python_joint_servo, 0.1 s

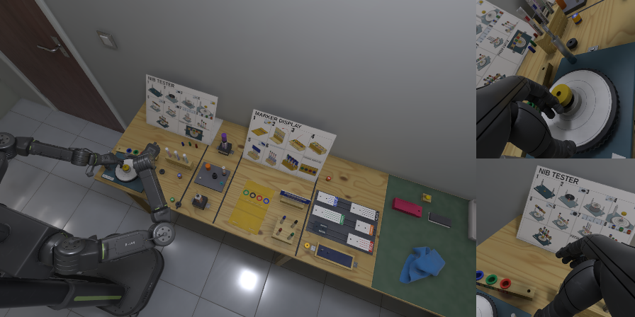R joints 46 45 -38 107 -124 69 -127, 570 -156 221, 0 47 -88, 100 -1 0, 81, tips 13 -10 103, 18 89 104, 3 90 105, -11 90 102, -24 88 86. L joints 81 34 -110 105 46 -39 49, 494 34 66, 0 0 -100, -73 69 0, 36, tips 12 -12 105, 20 -59 104, 4 -63 104, -8 -34 55, -18 -33 50. Torso joints 751. Base. Camera 164 -776 1382, 41 16 -90, 35 -93 0
right.servo_j([0.809, 0.785, -0.670, 1.859, -2.161, 1.198, -2.220])
right.gripper.move(0.081)
right.move_thumb(0.013, -0.010, 0.103)
right.move_index(0.018, 0.089, 0.104)
right.move_middle(0.003, 0.090, 0.105)
right.move_ring(-0.011, 0.090, 0.102)
right.move_little(-0.024, 0.088, 0.086)
left.servo_j([1.409, 0.599, -1.914, 1.829, 0.801, -0.685, 0.863])
left.gripper.move(0.036)
left.move_thumb(0.012, -0.012, 0.105)
left.move_index(0.020, -0.059, 0.104)
left.move_middle(0.004, -0.063, 0.104)
left.move_ring(-0.008, -0.034, 0.055)
left.move_little(-0.018, -0.033, 0.050)
torso.move(0.751)
base.move(0.000, 0.000, 0.000)

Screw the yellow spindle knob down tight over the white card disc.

right.servo_j([0.809, 0.787, -0.668, 1.860, -2.158, 1.199, -2.221])
left.servo_j([1.436, 0.554, -1.940, 1.758, 0.852, -0.652, 0.842])
left.gripper.move(0.043)
left.move_thumb(0.012, -0.011, 0.104)
left.move_index(0.020, -0.070, 0.105)
left.move_middle(0.005, -0.066, 0.105)
